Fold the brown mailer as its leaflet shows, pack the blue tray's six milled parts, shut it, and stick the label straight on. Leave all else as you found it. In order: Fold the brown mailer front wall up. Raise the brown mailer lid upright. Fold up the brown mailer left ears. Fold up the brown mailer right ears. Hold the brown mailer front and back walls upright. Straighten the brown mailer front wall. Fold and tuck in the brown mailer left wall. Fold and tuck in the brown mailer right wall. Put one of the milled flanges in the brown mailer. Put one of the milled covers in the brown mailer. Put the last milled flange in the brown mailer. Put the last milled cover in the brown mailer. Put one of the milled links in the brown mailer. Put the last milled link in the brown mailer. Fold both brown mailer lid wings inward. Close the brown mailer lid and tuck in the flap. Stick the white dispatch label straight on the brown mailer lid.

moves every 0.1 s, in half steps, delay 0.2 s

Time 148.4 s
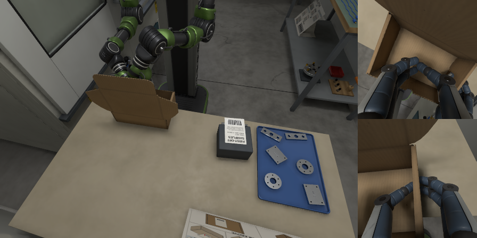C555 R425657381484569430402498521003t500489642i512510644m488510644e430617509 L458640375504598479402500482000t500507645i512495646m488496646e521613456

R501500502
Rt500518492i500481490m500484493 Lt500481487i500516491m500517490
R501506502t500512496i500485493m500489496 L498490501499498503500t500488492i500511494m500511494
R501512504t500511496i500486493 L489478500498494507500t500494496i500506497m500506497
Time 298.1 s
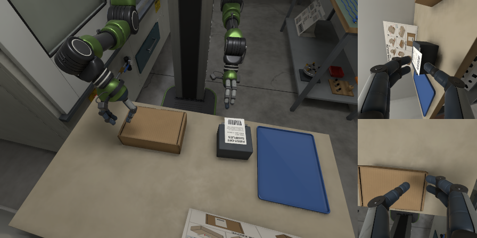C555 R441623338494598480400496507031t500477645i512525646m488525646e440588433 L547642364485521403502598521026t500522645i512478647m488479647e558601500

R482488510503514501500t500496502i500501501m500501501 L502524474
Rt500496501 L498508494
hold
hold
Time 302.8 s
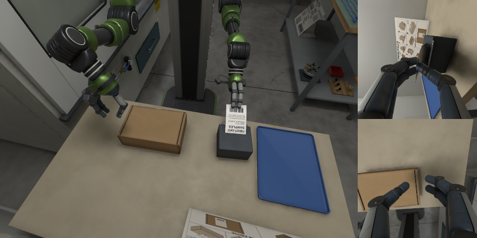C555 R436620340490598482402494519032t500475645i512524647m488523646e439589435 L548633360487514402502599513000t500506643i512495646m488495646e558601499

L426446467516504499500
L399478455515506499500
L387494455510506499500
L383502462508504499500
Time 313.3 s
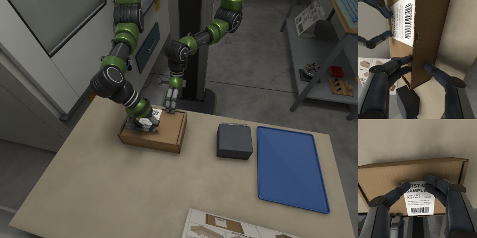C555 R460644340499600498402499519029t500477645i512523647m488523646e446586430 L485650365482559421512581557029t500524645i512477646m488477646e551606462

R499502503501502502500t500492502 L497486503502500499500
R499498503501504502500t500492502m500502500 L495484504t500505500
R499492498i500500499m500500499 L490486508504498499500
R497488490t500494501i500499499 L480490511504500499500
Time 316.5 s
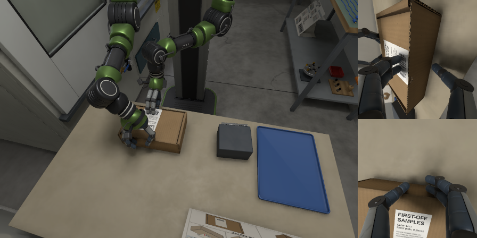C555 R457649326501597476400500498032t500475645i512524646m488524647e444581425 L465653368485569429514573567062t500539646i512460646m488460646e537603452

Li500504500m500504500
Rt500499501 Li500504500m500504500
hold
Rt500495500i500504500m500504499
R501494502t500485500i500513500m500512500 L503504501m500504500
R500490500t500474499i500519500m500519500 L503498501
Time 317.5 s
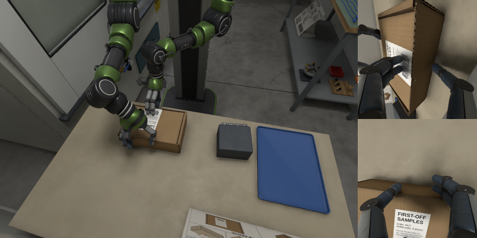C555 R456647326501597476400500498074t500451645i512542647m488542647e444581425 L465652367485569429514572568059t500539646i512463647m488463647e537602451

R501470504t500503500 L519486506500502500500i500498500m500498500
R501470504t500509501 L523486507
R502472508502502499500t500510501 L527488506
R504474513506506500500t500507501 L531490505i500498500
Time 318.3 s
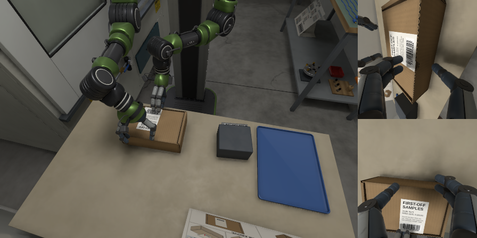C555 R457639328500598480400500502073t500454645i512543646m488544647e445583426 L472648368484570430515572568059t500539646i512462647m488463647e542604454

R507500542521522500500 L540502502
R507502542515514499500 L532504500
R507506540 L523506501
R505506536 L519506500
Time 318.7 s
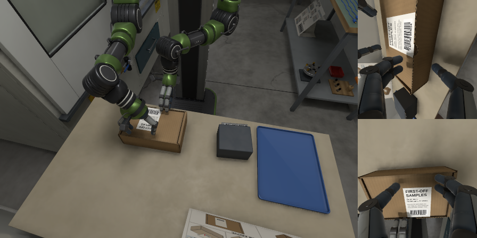C555 R458639336499600496402499520072t500455646i512543646m488544647e446585429 L481649368484570430515572568059t500539646i512462647m488462647e547605458

R506506532 L517506501
R506506525 L515506501
R504506520 L509506501
R504506511 L504506501
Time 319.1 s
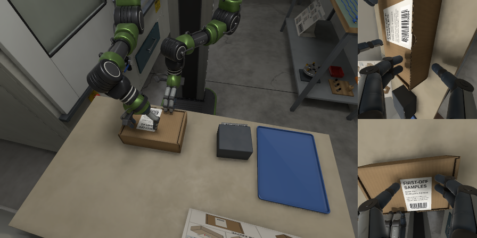C555 R459641342499600498402499521072t500455646i512543646m488544647e446589434 L484650368484570430515572568059t500539646i512462647m488462647e549605459

R502506508 L501508502
R502508506 L501508502
R499516504 L501510502
R501520504 L501512502
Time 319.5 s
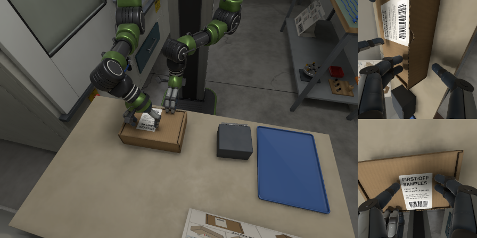C555 R460642344499600499402499521072t500455646i512543646m488544647e447590435 L485651368484569430515572568059t500539646i512462647m488462647e549605460

R501516504
hold
hold
hold
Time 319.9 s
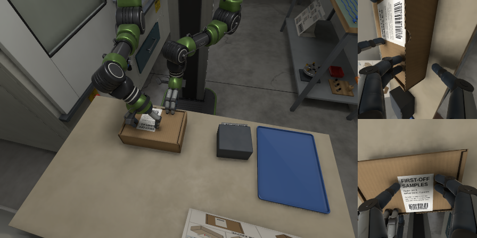C555 R460644344499600498402499521071t500455645i512544646m488544647e447590436 L485653368485569430515572568061t500539646i512461646m488461646e549605460

Rt500504500i500496500m500496500 L500502500m500502500
Rt500512500i500488500m500488500 Li500502500
hold
Rt500512500i500488500m500488500
Rt500506499i500496499m500496499 Li500503500m500503500
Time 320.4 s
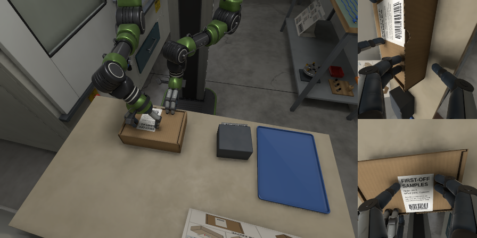C555 R460644344499600498402500521062t500459646i512539646m488539647e447590435 L485653368484569429515572567061t500539646i512461646m488461647e549605460

R499510503t500516497i500487498m500487498
Rt500528492i500479495m500479495
Rt500531490i500476494m500476494
Li500504500m500504500
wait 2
R498508501 L501504502
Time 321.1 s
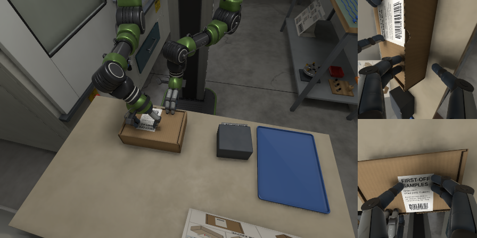C555 R460644344499600498402499521056t500463645i512536646m488535647e447590435 L485653368484569429515572567060t500539646i512461647m488461647e549605460

R497508497 L501506502
R498508492 L501508502m500504500
R497506490 L501508502i500504500
hold
R496506493
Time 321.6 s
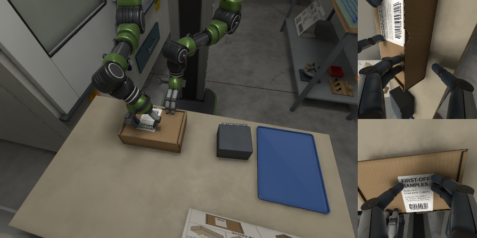C555 R460644344499600499402499521055t500463645i512536646m488536647e447589434 L485653368484569429515573567061t500539646i512460647m488460647e549605460

Li500506500m500506500
hold
Lm500507500
Li500507500
R497506499
R499504503498502501500
R499504504490502503500 Li500507499m500508499
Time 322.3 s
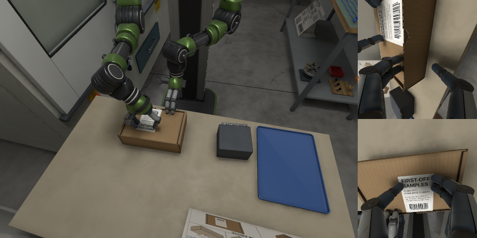C555 R460644344499600499402499521056t500463645i512536646m488536647e446589434 L485653368484569429515573567061t500539646i512460647m488460647e549605460

R500502506480502504500 Li500508499
R500502506475502506500
R502498508474500504500t500486506i500510504m500509503
R502496506482500504500
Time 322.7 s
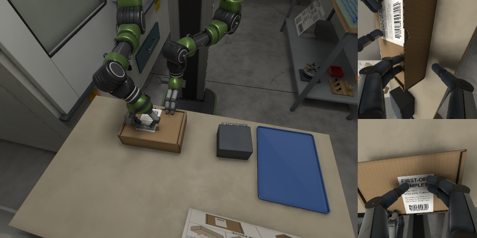C555 R460645344497600492402499521010t500489638i512516642m488516642e447593440 L485653368484568429515573567060t500539646i512462646m488462646e549606460

Rm500513504
Rt500493502m500510503
Rt500496501m500508502
R500500500t500496501m500508502 L500500500500500500500
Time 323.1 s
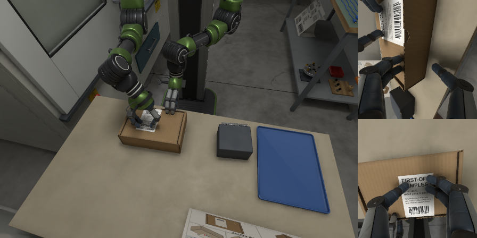C555 R460644344495598482402499521037t500472645i512528647m488525645e448595444 L485653368484568429515573567060t500539646i512462646m488462646e549605460

Rm500508502 Lm500508500
Rt500497500m500507502
Rm500506502 Lm500506500
Rt500501500
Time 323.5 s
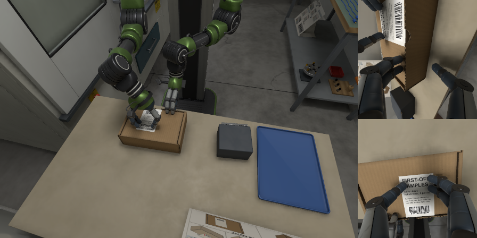C555 R460643344495598482402499521044t500468646i512529647m488529647e448595444 L485653367484568428514573566058t500539646i512464646m488464647e549605460

hold
R497506503t500502500 Lm500505500
R497508503 Li500504500m500504500
Rm500505501
Lm500504499
Li500503500
Lm500503499
hold
R499506503504500499500 L501500504
R499498504516500497500 L501486504i500503500m500503500
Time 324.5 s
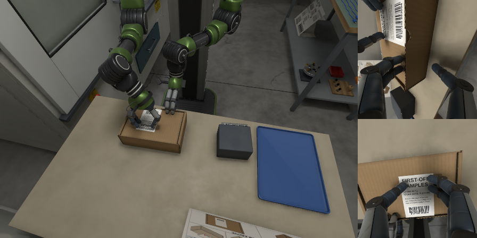C555 R460643344494598482402498521042t500470646i512529647m488529646e448595444 L485653367484568428515573566059t500539646i512463647m488463646e549605460

R501490508527500493500 L502472508
R504486518525500494500 L507460517i500501500m500501500
R507484527516500497500m500498500 L516456531i500498500m500498500
R509492539508500499500m500496499 L528454548i500497500m500497500
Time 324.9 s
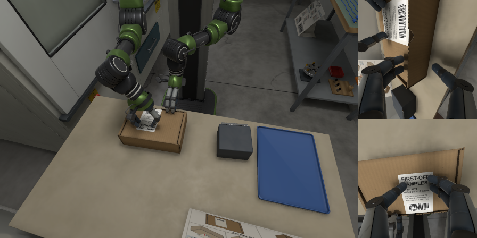C555 R460642345497600494402498521045t500470646i512529647m488534648e447592439 L486649369484569429515573567056t500539646i512465647m488465646e550606460

R509500541m500496499 L539456563
R507510534m500497499 L553460571
R505516523 L563464572502500499500
R502522514 L570468568506500498500
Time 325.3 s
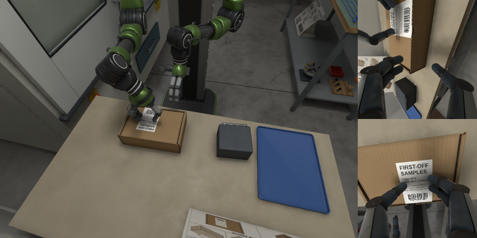C555 R462642352497600497402498521043t500470646i512529647m488530647e448595443 L492641379484568429515573567059t500539646i512463647m488463646e557606468

R502522506 L573472558
L567478545504500499500
L555484533
Rt500498501 L533490517
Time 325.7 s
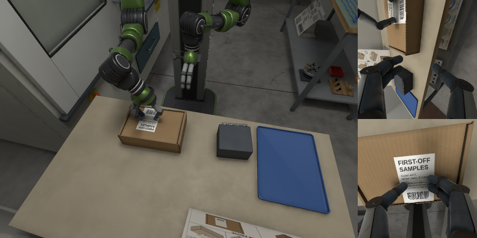C555 R462644353498600497402499521041t500471645i512529647m488529647e448595445 L503636388484570431515571569059t500539646i512463647m488463646e564606476

R497516503
L503500501
Rt500497501
hold
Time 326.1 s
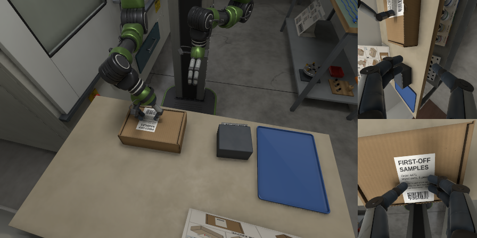C555 R462644353498600497402499521041t500471645i512529646m488529646e448595444 L509635392484571431515571569059t500539646i512463647m488463646e568605482

R499510503t500491501i500506500m500505500
R499494503t500486501i500512500m500511500
R499470504499500503500t500484501i500513500m500512500 L504500494501494504500
R503430510493500504500t500486500i500506500m500506500 L520498479507474521500
R500400521486498509500t500498500i500501500m500501500 L538496462510454539500
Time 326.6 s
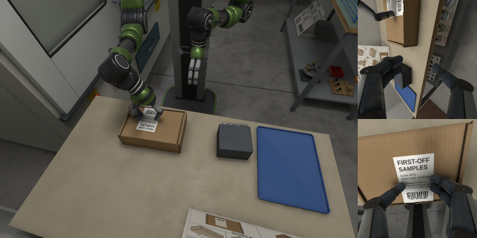C555 R462643353498600497402499521061t500460646i512538647m488537646e448596445 L509635391485571431515571569059t500539646i512463647m488463646e568605482

R475408540474498511500t500504500i500498500 L552492454513442548500
R442436555467498509500m500499500 L559488449513438553500
R412466564466498505500t500504500 L564482450512436555500
R396482569469496502500 L566478449510436556500
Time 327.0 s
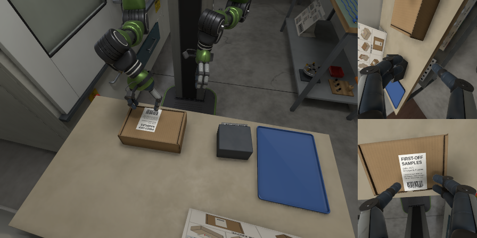C555 R458628358493598483402496520063t500459646i512539647m488539646e447600453 L517634383487573433473563573059t500539646i512463647m488463646e564605483

R394490576471496501500 L571474452509436554500
R398490581472498503500 L576472454507436554500
R407484589472498503500 L581466457506436557500
R413476595470498504500 L586462462504438558500
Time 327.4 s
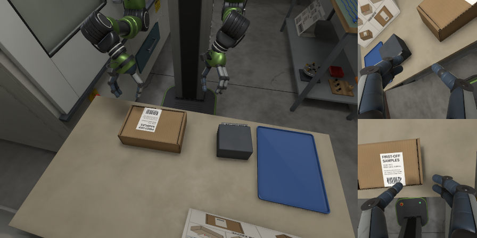C555 R442625369493594466402499519061t500461646i512538647m488539646e445604468 L528630375489573433433544560059t500539646i512463647m488463646e560605484

R423468601468500506500 L592456466502440558500
R434466595470500505500 L589456471500444552500
R460476565480500504500 L562468482499462536500
R483488531490500503500
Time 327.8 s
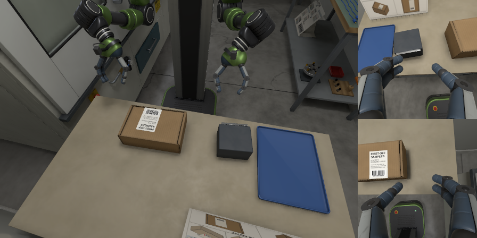C555 R426619388491584447402501518061t500461646i512538647m488539646e450606491 L546622367488571431403508525059t500539646i512463647m488463646e554605482

hold
hold
hold
hold
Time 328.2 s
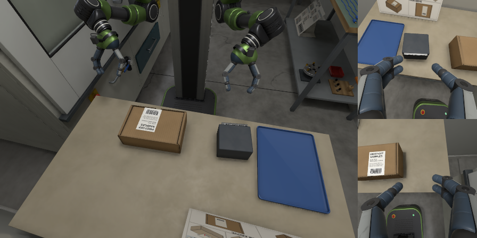C555 R423618392490582443402500518061t500461646i512538647m488539646e452606495 L549620365488570430401501517059t500539646i512463647m488463646e554605482

hold
L501498504
R499500503 L501498504
R499500503
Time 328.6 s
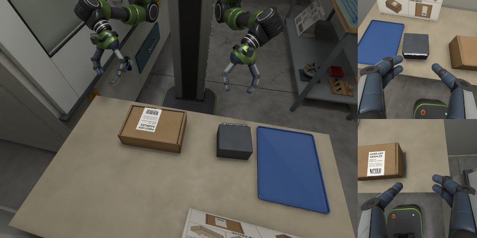C555 R423618392490582443402500518061t500461646i512538647m488539646e452606495 L549620366489570430401501517059t500539646i512463647m488463646e554605482

hold
hold
hold
hold
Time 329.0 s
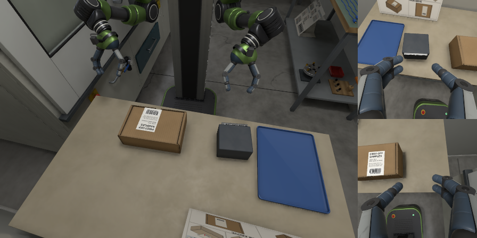C555 R423618392490582443402500518061t500461646i512538647m488539646e452606495 L549620366489570430401501517059t500539646i512463647m488463646e554605482

hold
hold
hold
hold
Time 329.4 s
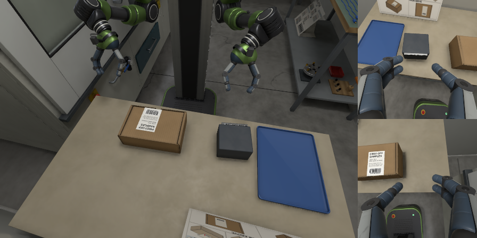C555 R423618392490582443402500518061t500461646i512538647m488539646e452606495 L549620366489570430401501517059t500539646i512463647m488463646e554605482

done
